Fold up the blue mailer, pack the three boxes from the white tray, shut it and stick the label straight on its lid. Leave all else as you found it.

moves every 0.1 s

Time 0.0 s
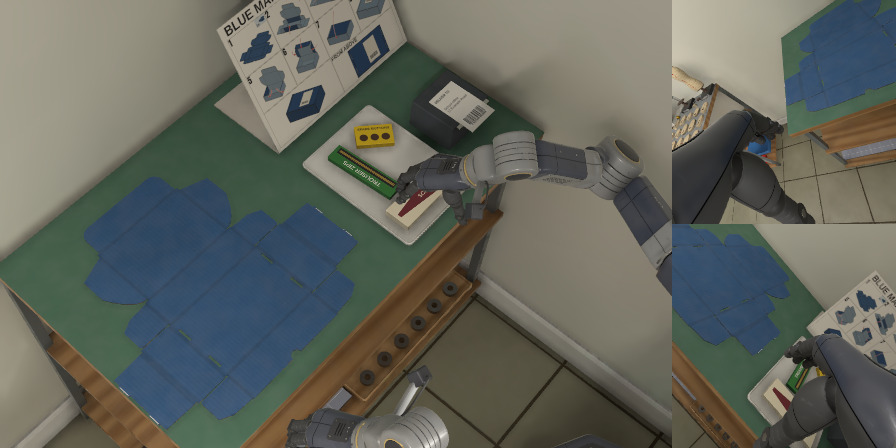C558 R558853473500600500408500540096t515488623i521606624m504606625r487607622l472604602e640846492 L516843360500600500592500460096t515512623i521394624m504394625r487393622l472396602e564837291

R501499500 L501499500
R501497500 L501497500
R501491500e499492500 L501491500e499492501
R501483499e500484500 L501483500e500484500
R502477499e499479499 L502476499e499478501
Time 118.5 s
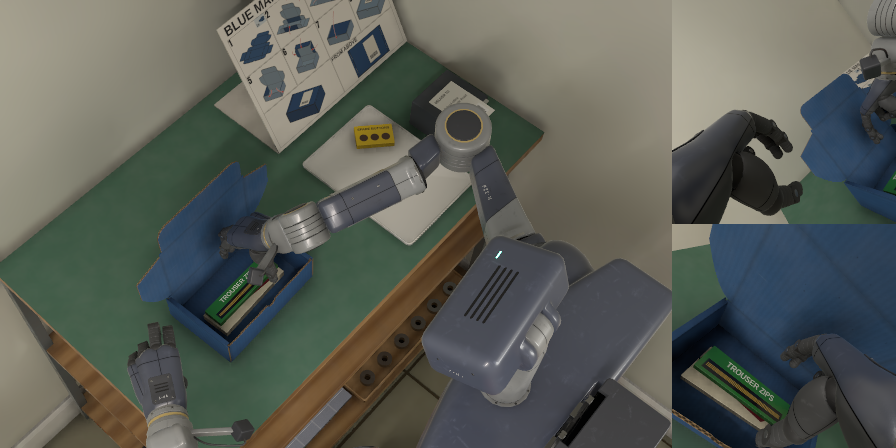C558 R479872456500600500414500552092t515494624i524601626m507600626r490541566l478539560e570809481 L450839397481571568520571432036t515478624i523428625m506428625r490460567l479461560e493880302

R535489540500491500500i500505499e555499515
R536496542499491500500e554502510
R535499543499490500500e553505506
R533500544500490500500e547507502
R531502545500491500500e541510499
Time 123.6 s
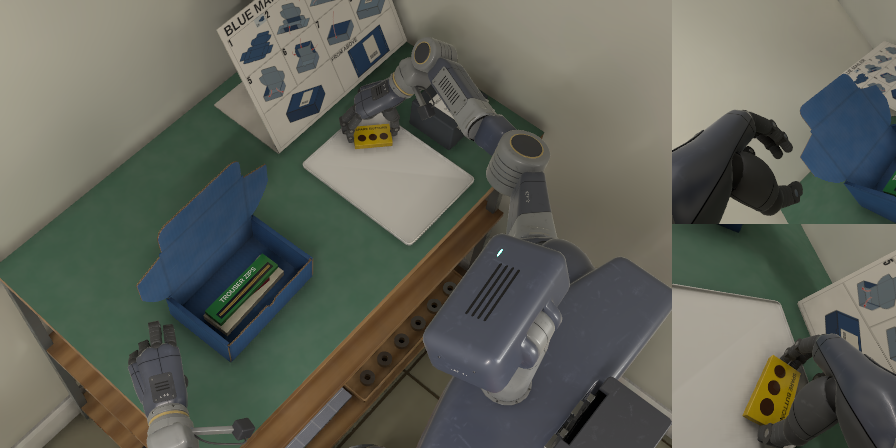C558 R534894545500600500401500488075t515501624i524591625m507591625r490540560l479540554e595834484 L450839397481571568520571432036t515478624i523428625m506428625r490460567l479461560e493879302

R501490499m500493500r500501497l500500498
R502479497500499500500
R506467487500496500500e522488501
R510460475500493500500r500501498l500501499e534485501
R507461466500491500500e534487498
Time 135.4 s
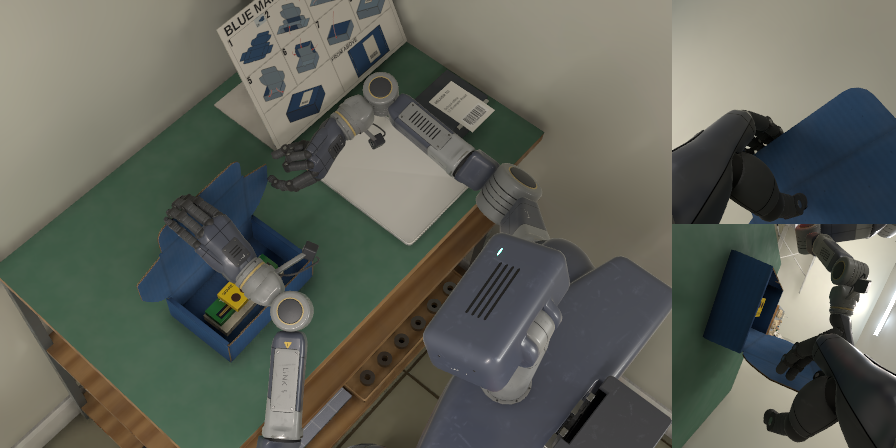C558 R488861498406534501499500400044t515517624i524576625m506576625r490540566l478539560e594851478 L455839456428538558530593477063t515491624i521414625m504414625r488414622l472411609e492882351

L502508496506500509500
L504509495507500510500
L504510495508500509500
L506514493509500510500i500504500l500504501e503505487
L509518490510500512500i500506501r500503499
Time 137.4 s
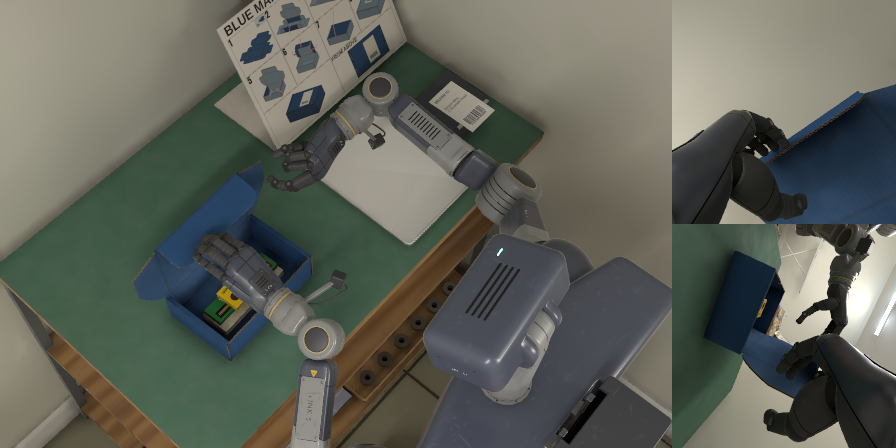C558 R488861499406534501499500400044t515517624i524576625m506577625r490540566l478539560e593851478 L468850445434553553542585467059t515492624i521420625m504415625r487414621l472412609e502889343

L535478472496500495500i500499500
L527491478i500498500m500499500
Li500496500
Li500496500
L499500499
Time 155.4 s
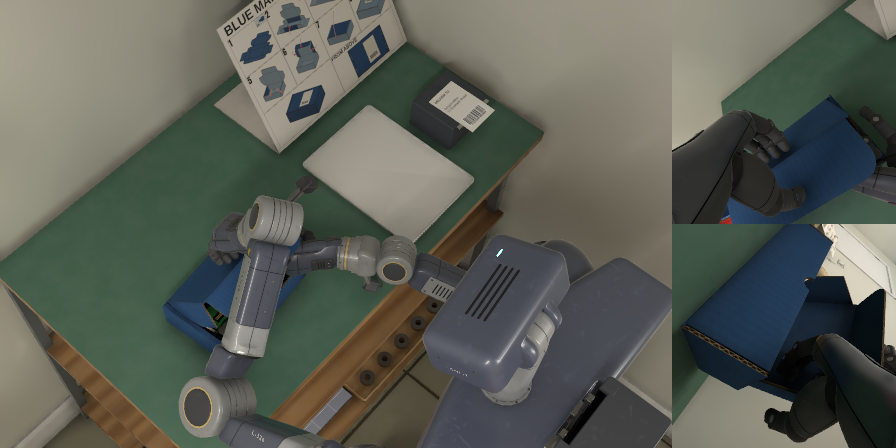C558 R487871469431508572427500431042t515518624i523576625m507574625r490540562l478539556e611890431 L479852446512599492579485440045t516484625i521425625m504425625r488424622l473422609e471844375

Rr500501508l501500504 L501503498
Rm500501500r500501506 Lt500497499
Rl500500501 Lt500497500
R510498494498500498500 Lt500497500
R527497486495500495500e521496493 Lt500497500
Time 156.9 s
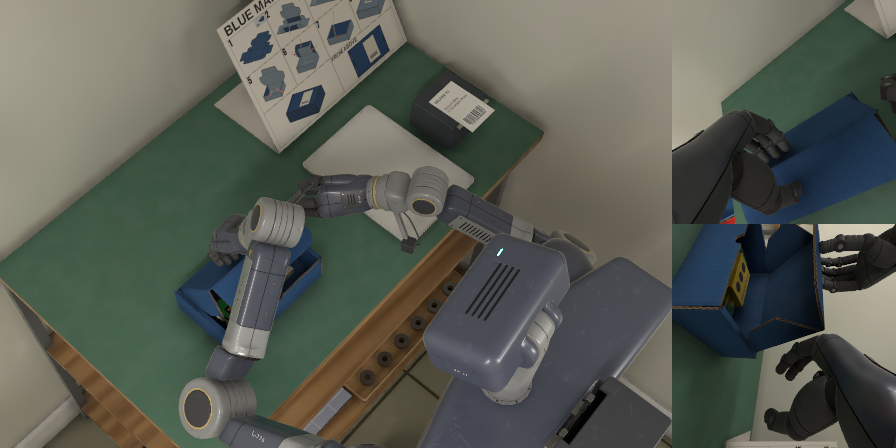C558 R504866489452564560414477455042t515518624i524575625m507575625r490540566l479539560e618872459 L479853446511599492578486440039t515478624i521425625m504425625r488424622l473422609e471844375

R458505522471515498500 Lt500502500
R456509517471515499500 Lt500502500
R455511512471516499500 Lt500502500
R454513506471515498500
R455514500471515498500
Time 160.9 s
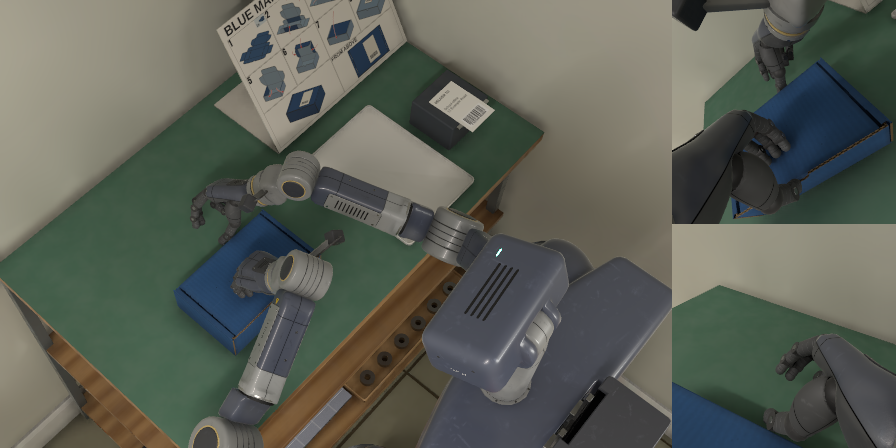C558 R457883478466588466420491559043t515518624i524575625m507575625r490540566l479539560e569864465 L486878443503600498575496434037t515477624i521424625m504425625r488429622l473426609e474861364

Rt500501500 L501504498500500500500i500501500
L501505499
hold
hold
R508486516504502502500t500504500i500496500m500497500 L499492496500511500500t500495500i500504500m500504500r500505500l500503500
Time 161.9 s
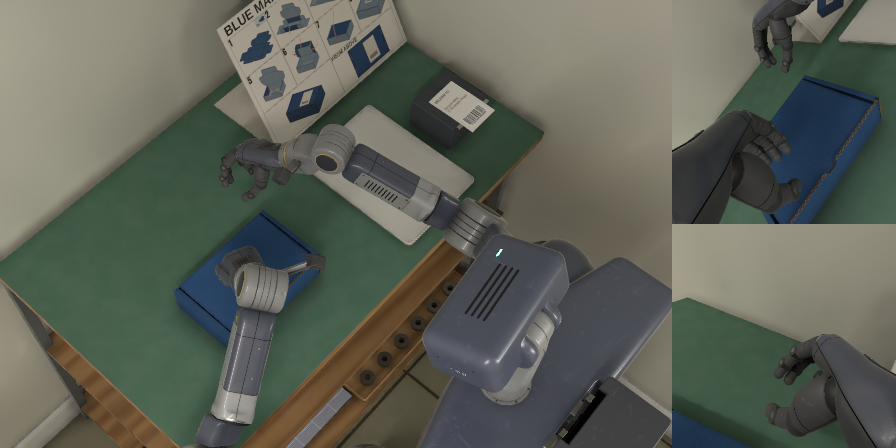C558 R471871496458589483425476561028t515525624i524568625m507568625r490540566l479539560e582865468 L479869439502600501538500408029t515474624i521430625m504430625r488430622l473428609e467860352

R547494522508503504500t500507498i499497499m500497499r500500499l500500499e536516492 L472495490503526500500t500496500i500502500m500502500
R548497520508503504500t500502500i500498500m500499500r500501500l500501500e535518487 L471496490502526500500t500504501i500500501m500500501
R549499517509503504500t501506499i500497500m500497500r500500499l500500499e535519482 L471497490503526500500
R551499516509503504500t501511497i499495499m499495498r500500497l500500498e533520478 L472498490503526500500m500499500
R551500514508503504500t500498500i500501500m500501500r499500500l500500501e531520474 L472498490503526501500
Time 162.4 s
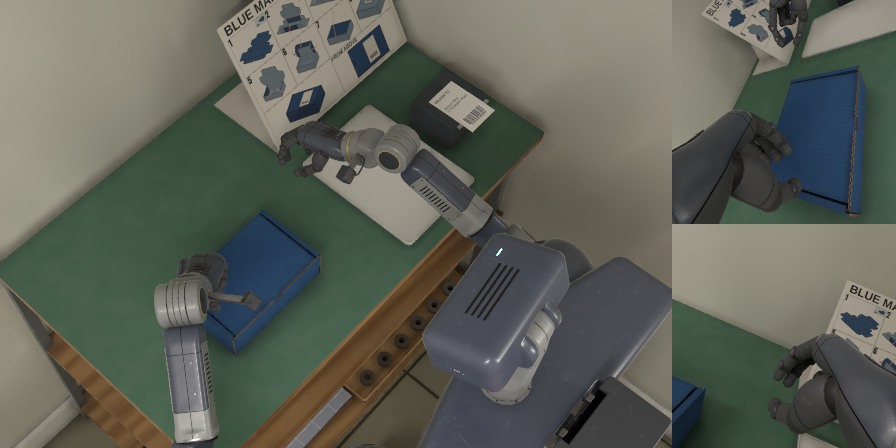C558 R498869508450587500431460560016t516533623i523564625m506564624r490540565l479539558e601875459 L463867435503600504490504401029t515475624i521431626m504431626r488430622l473428609e464858342

R551501512508503505500m500502501r500500501l500500501e528519471 L471498490503526501500
R552502510508503504500i501503501 L472498490503526501500
R552503510508503504500t500497501 L474499491503524501500
R552503509508503504500 L484499495502515500500
R552504508509503504500 L495499498
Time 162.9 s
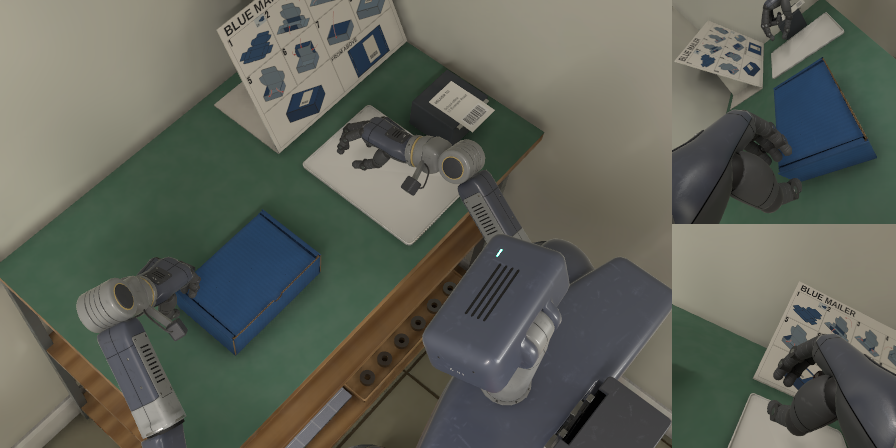C558 R526870514443581517439445557024t515527624i524566625m506566625r490540566l478539559e613886441 L449866431505600507450509414030t515475624i521431626m504430625r488430622l473428609e460851345

R553504507509503504500 L500499499500501501500
R553504506508503505500
R553504506508503505500 L501500499
R552505507508503504500
R552506508508503504500e490504486
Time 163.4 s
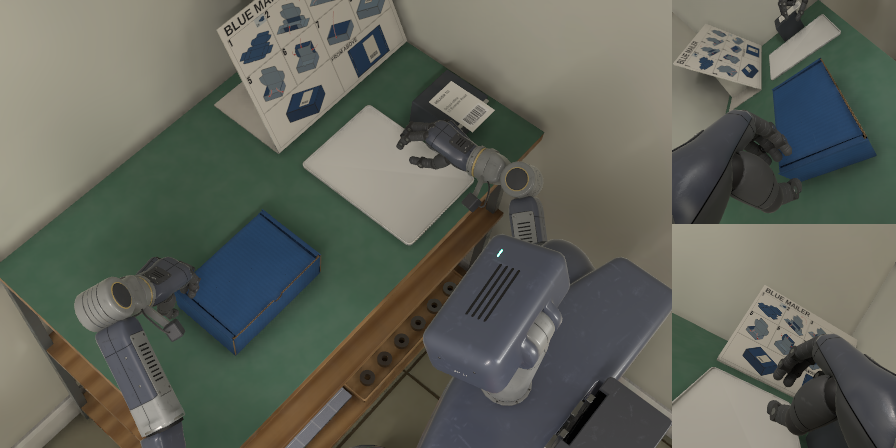C558 R555872518439571534448431550024t515527624i524566625m506566625r490540566l478539559e611891423 L449866431505600507449509414030t515475624i521431626m504430625r488430622l473428609e460851345

R552507509508503504500e489503493
R551507511509502504500e494501501
R551506515509503504500e502499507
R548506520508503504500
R545508525508503504500
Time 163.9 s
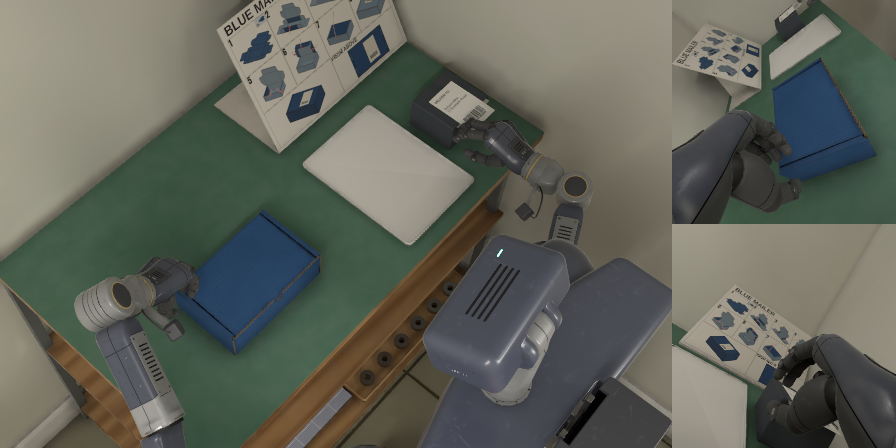C558 R582876526436560548456420540024t515527624i524566625m506566625r490540566l478539559e610891424 L449866431505600507450509414030t515475624i521431626m504430625r488430622l473428609e460851345

R541509531509503504500
R534508532508503504500
R520505521505503503500
hold
hold
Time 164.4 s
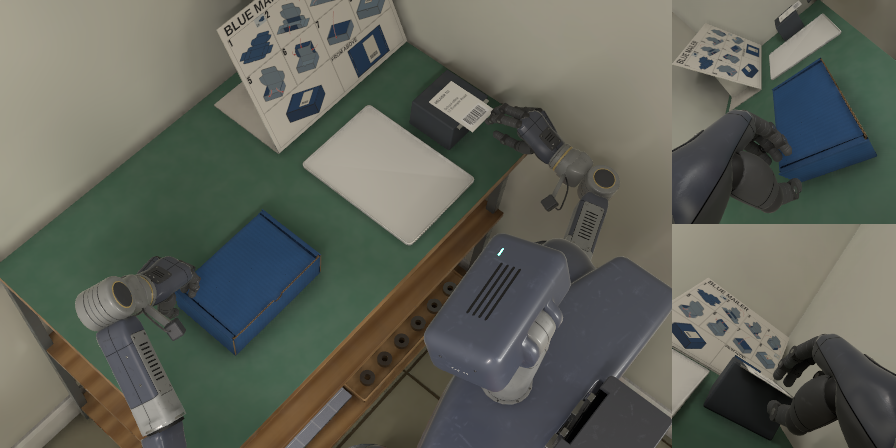C558 R597879539435550557463413533024t515527624i524566625m506566625r490540566l478539559e616888433 L449866431505600507450509414030t515475624i521431626m504430625r488430622l473428609e460851345

R499498498
hold
hold
R500500499 L501499499
R499500499
hold
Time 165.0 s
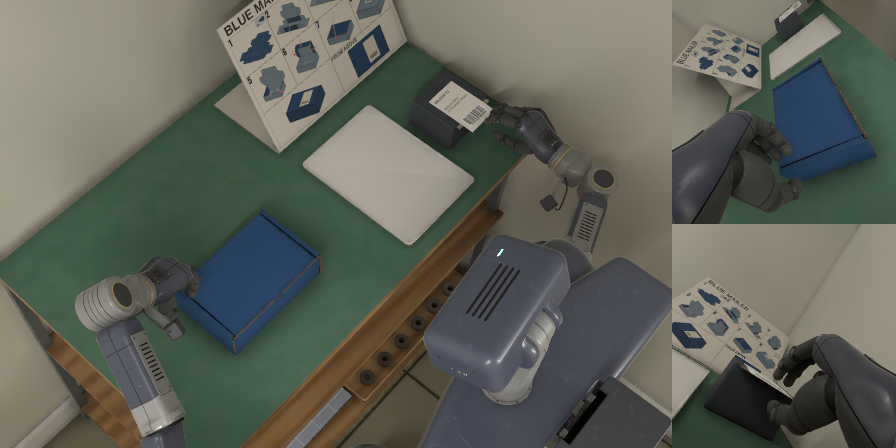C558 R596879539435550557462413533024t515527624i524566625m506566625r490540566l478539559e615888433 L449866431505600507450509414030t515475624i521431626m504430625r488430622l473428609e460851345

hold
hold
R494499504
R487499509
R485500511
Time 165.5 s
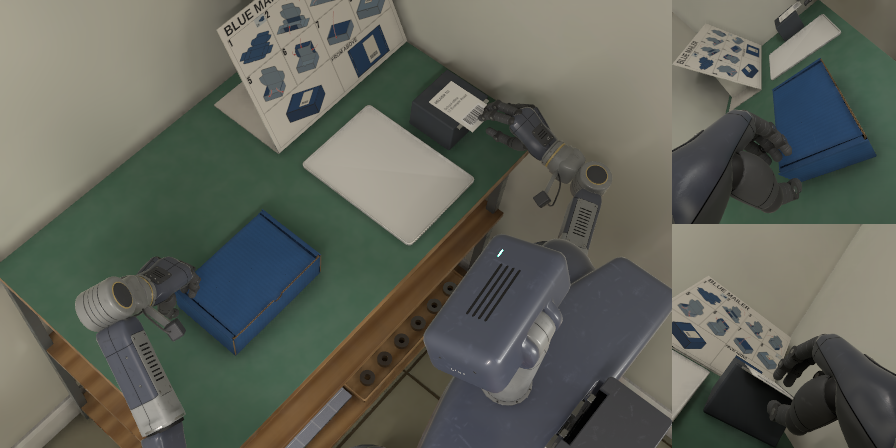C558 R592879541435550557462413533024t515527624i524566625m506566625r490540566l478539559e615887434 L449866431505600507450509414030t515475624i521431626m504430625r488430622l473428609e460851345

R486500510
R492499506
hold
hold
R500499498
Rt500504500i500496500m500496500
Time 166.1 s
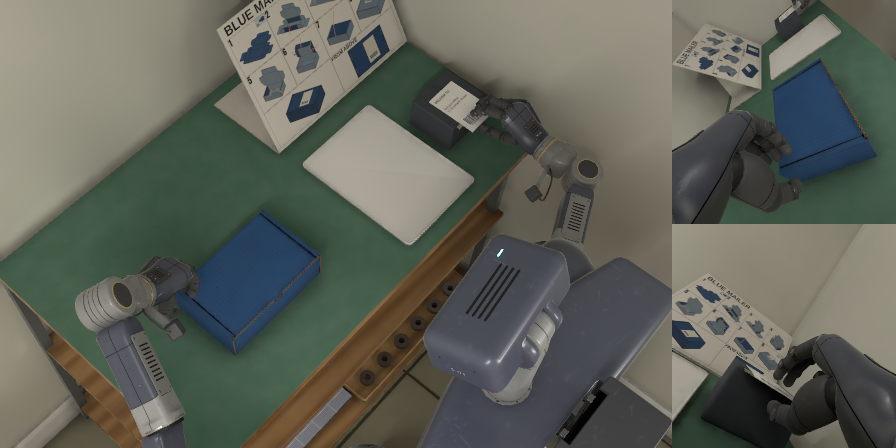C558 R590879544435550557463413533024t515527624i524566625m506566625r490540566l478539559e615887436 L449866431505600507450509414030t515475624i521431626m504430625r488430622l473428609e460851345

R500499499t500505500i500495500m500495500
Rt500505500i500495500m500495500
Rt500504500i500495500m500495500
Rt500504500i500495500m500495500
Rt500504500i500495500m500495500
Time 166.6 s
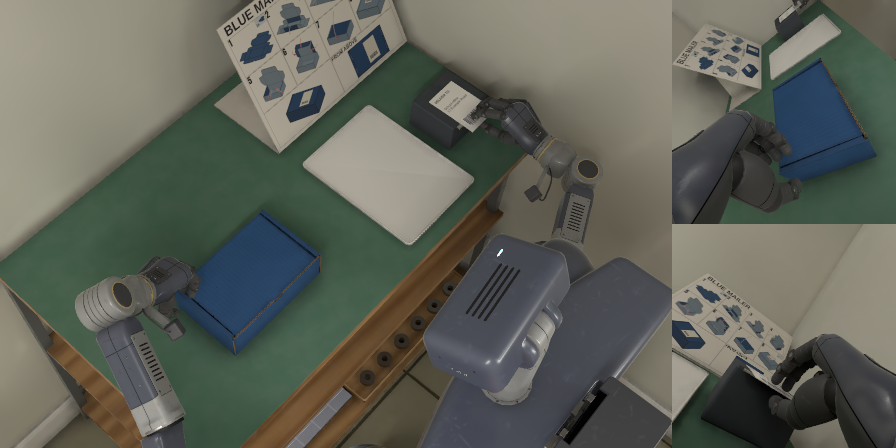C558 R590879544435550557463413533010t515534624i524559626m506558625r490540566l478539559e614887436 L449866431505600507450509414030t515475624i521431626m504430625r488430622l473428609e460851345

Rt500504500i500494500m500495500
Rt500504500i500494500m500495500
Rt500504500i499499500m500499500
Rt500501500i499498499m500498499
Rt500505498i499495498m500496498r500500499
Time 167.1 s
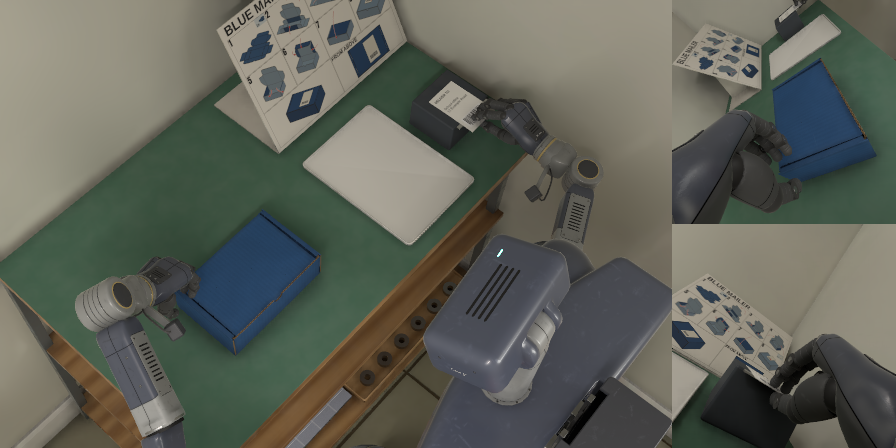C558 R590879544435550557463413533003t515537625i524555626m507555626r490540566l478539559e615887436 L449866431505600507450509414030t515475624i521431626m504430625r488430622l473428609e460851345

Rt501510496i499492497m499493497r500500497l500500497
Rt501514495i498491497m499491496l501500497
Rr500500497
R500500499t501511496r500500497l501501498
Rl501501498
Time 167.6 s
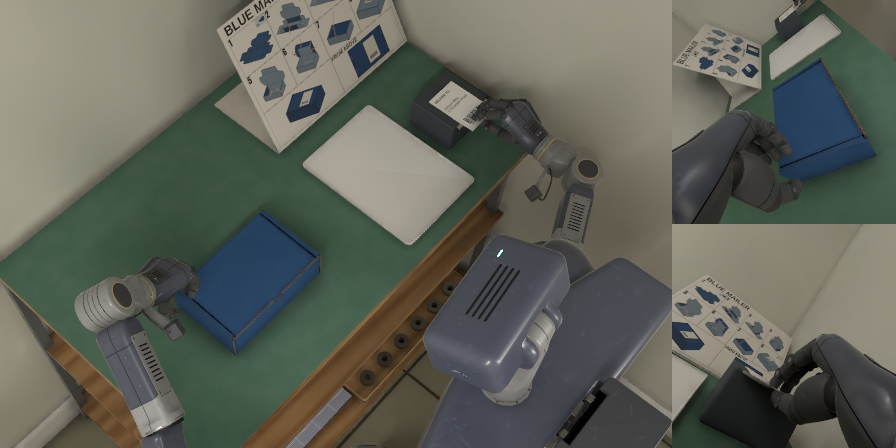C558 R589878544435549557463413533000t515540623i524553626m506554626r490540561l479540556e614887436 L449866431505600507450509414030t515475624i521431626m504430625r488430622l473428609e460851345

R500500499r500500497l500500498
Rr500500497l500500498
hold
Ri498492497m499492496r500501498l500501498
hold
hold
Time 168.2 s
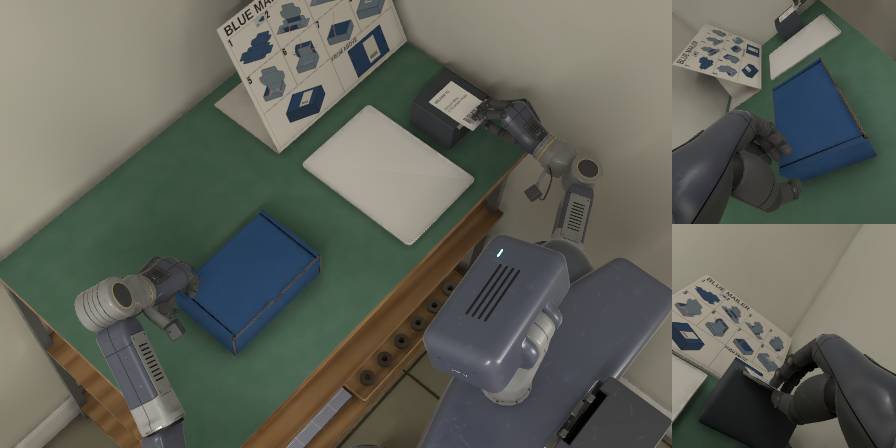C558 R589878544435550557463413533000t515540623i524553626m506554626r491541558l479541552e615887436 L449866431505600507450509414030t515475624i521431626m504430625r488430622l473428609e460851345

R497478502r499501499l500501499e507496504
R494456504
R491446504
R487448500500500500500r500501499
R473462490
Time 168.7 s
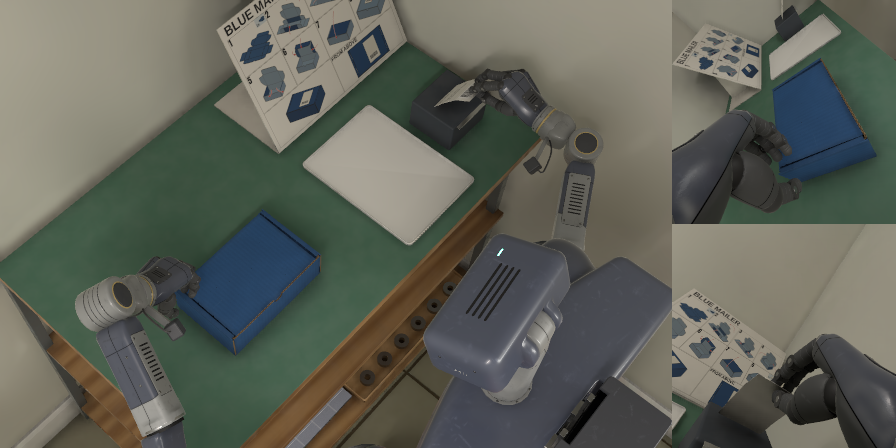C558 R584856545435550557462414533000t515541623i524551625m506552625r490542557l478542551e618884441 L449866431505600507450509414030t515475624i521431626m504430625r488430622l473428609e460851345

R460477480
R453488474e488511484
R453494473
R454497472
R454499472
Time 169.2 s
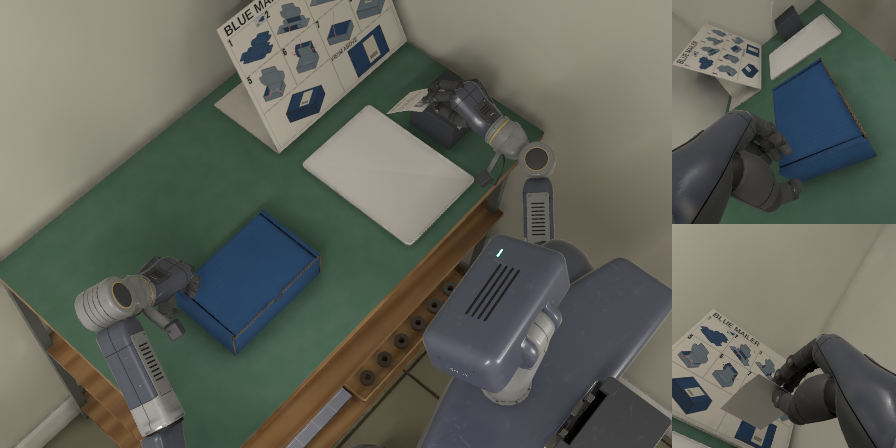C558 R558852532435550557462414533000t515541623i524551625m506552625r490542556l478542551e611889433 L449866431505600507450509414030t515475624i521431626m504430625r488430622l473428609e460851345

R454500472500499500500
R454501471
R455501470
R456501469
R457501468
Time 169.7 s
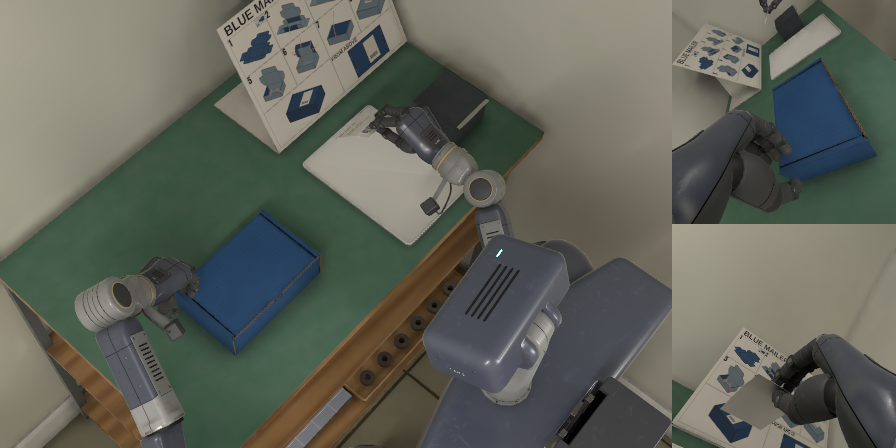C558 R533853517435550557462414533000t515541623i524551625m506552625r490542556l478542551e603893423 L449866431505600507450509414030t515475624i521431626m504430625r488430622l473428609e460851345

R458501467
R459502465 L501499499
R460502464
R462502462
R465501460
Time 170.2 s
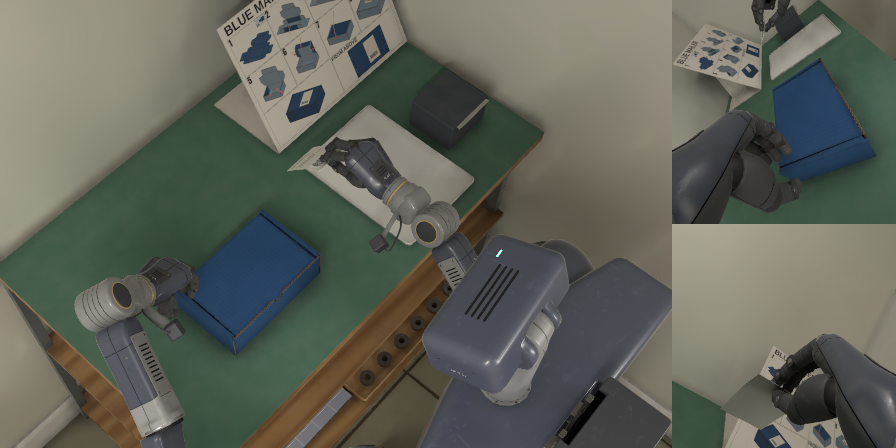C558 R511854498435550556462414533000t515541623i524551625m506552625r490542556l478542551e599894414 L449866431505600507450509414030t515475624i521431626m504430625r488430622l473428609e460851345

R469501458
R473501456
R476501454
R477501453500500500500
R477503453
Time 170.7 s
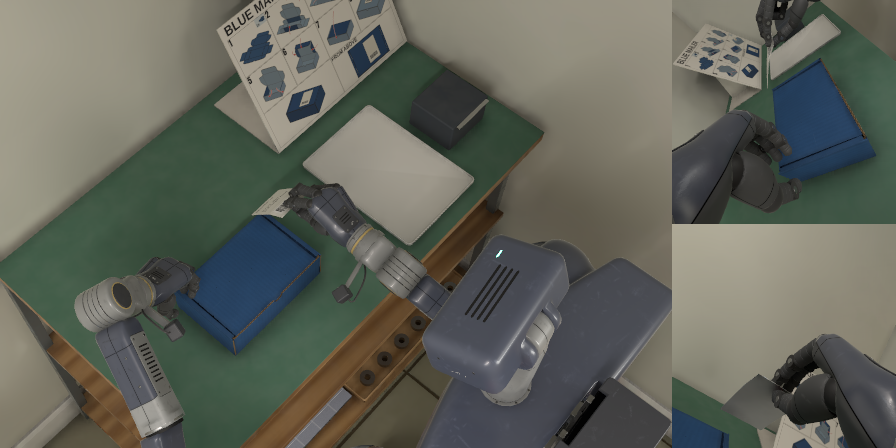C558 R495855473434550556462414533000t515541623i524551625m506552625r490542556l478542551e600894409 L449866431505600507450509414030t515475624i521431626m504430625r488430622l473428609e460851345

R478503453500500500500
R478507453
R479511456
R488518471
R499526488
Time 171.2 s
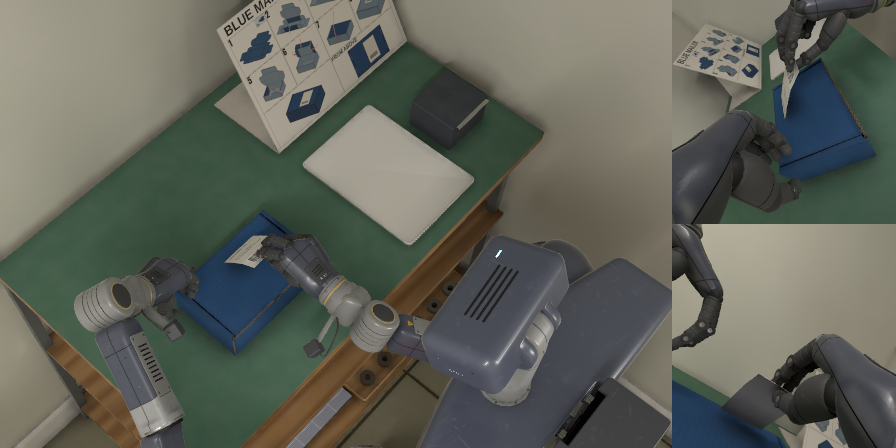C558 R485862452434550556462413533000t515541623i524551625m506552625r490542556l478542551e599894412 L449866431505600507450509414030t515475624i521431626m504430625r488430622l473428609e460851345

R505530496
R506530498e513497473
R503520498e507497482
hold
hold
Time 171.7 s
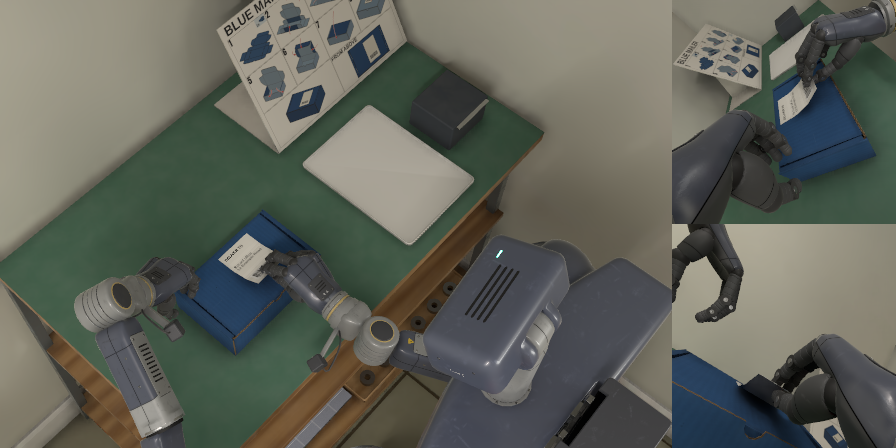C558 R486872451434550556462413533000t515541623i524551625m506552625r490542556l478542551e605893401 L449866431505600507450509414030t515475624i521431626m504430625r488430622l473428609e460851345

hold
hold
hold
R502499500
R503499501
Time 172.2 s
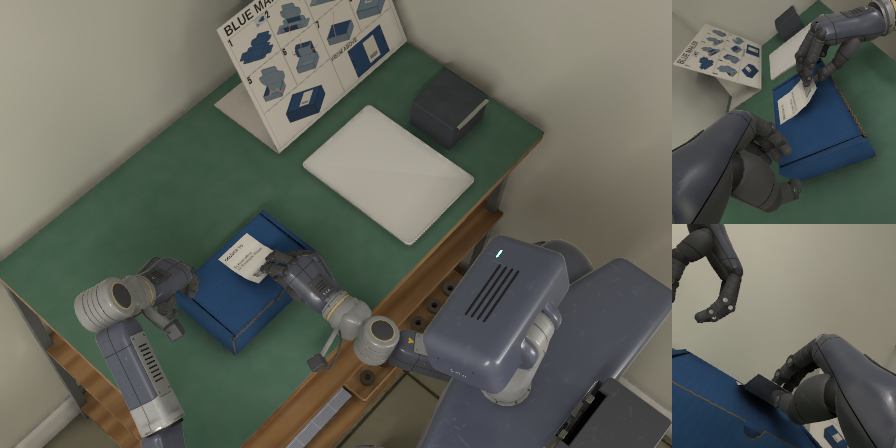C558 R487872451434550556462414533000t515541623i524551625m506552625r490542556l478542551e605893401 L449866431505600507450509414030t515475624i521431626m504430625r488430622l473428609e460851345

hold
hold
hold
L511501517499502501500
L521504535498505501500
R501500500 L526505542498506502500e504487534
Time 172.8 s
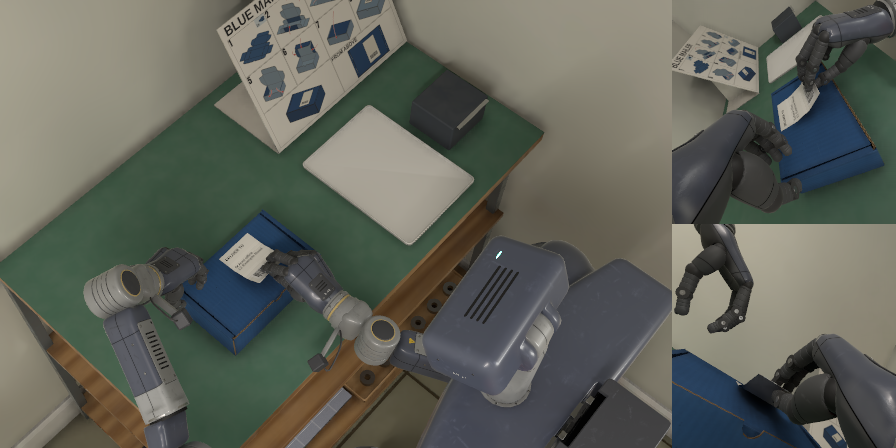C558 R487872451434550556462414533000t515541623i524551625m506552625r490542556l478542551e605893401 L453867438504600506446507416030t515475624i521431626m504430625r488430622l473428609e461849351

Rt500510496m500495497r500501499 L526506541498506502500e506487533
L526507539498506502500e509487536
L528509537498506502500
L530512535499505502500
L529514531499505502500
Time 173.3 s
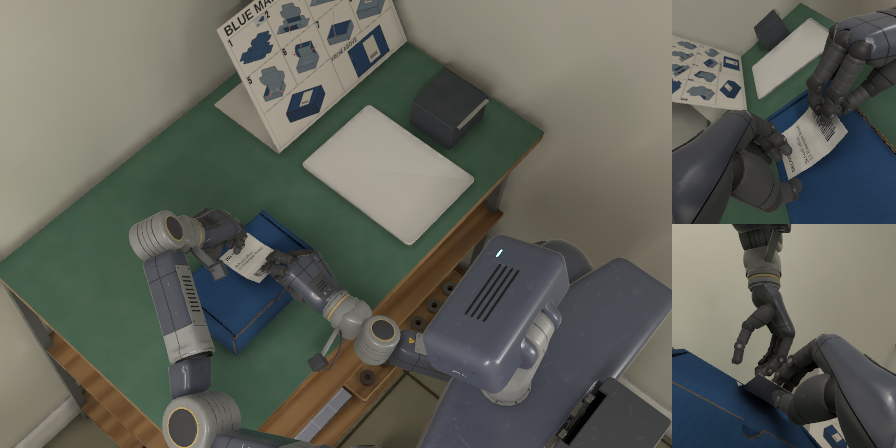C558 R487872451434550556462414533000t515541623i524551625m506552625r490543556l478542551e605893401 L468872459501600501437502422030t515475624i521431626m504430625r488430622l473428609e467843369

L518513518
L506512506500501501500
L500512499
L500511498
L500509498t500501500
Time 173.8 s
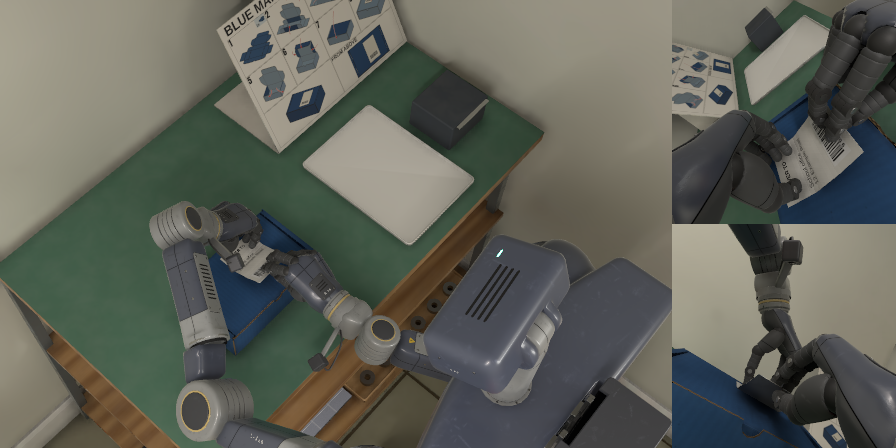C558 R487872452434550556462414533000t515541623i524551625m506552625r490543556l478542551e605893401 L472877464500600501435501424030t515475624i521431625m504431625r488430622l473428609e470844374

Li500499500
hold
hold
Rt500505499i499497499m500498499
Rt501500500i500499500m500499500
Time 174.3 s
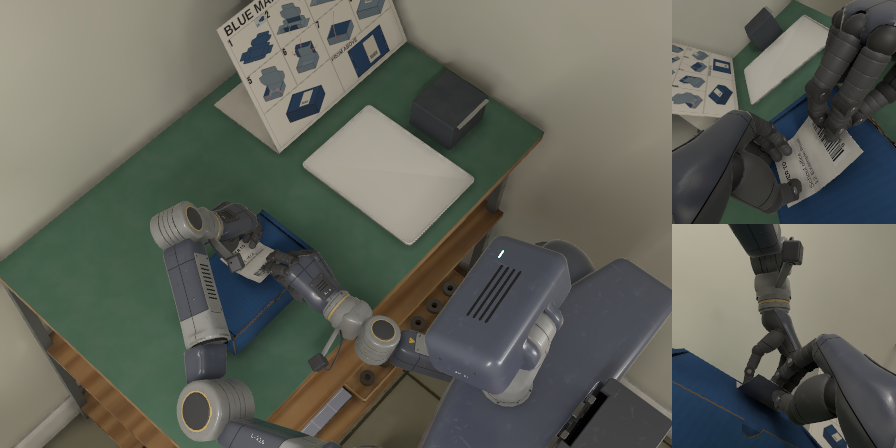C558 R487872452434550556462414533000t515541623i524552625m506552625r490543556l478542551e605893401 L473877464500600501435500424030t515475624i521431625m504431625r488430622l473428609e470844374

Rt500498500i500502500m500502500 Lt499501501
Rt500497500i500503500m500503500 Lm501500501
Rt500496500i500504500m500504500 L500509498i500498500
Rt500491500i500511500m500509500r500499502l500499501
Rt501489500i500510500m500509500r500497503l500498504 Lt499502501i500499500
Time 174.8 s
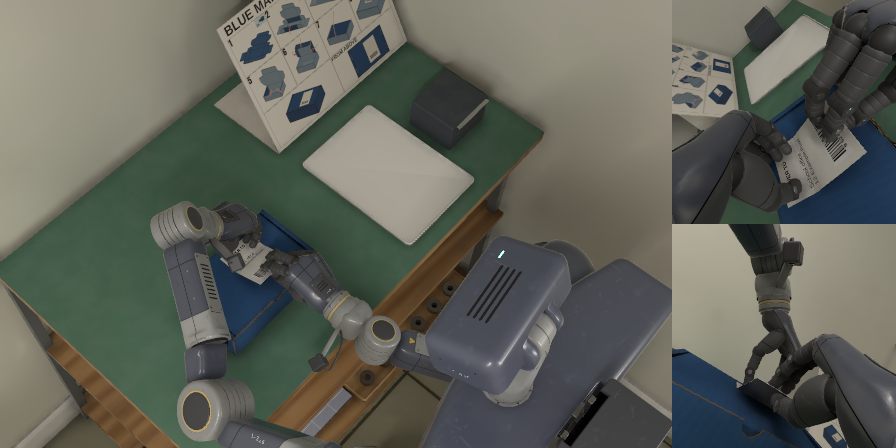C558 R487872451434550556462414533008t514535624i524557625m506557625r490543556l478541551e605893401 L473877464499600501435500424030t515475624i521430625m504431625r488430622l473428609e470844374

Rt501489500r500498506l500499503 Li500501500m500499501
Rt501492500r500499504l501499505
Rm500502500l501499504
Rt500498501r500500502l501499504 Lt499502500
Rr500500502l500500502
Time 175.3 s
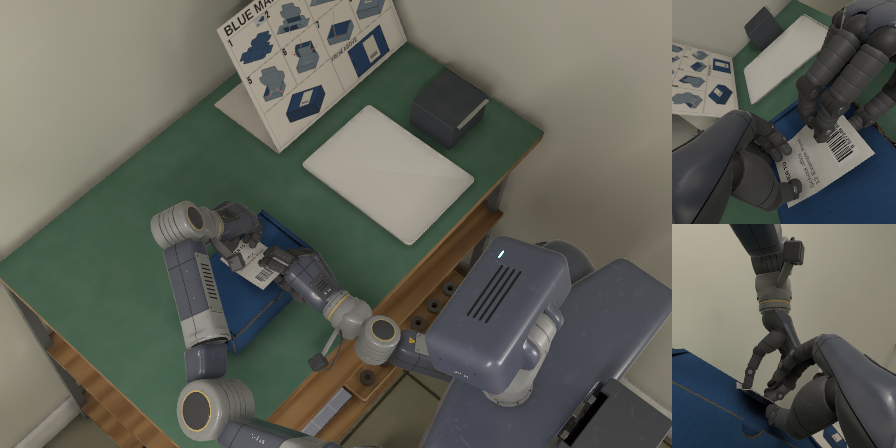C558 R487872452434550556462413533027t515523624i524564625m506564625r490540562l479539557e605893401 L473877464499600500435500424030t515475625i521431625m504431625r488430622l473428609e470844374

Rt500501501m500500501r500500502l500500502
Rt500502500r500500502l500500501
Rt500503500r500500502 Lm499498500
Rt501503500r500500502
Rt501503500 Lm499498501
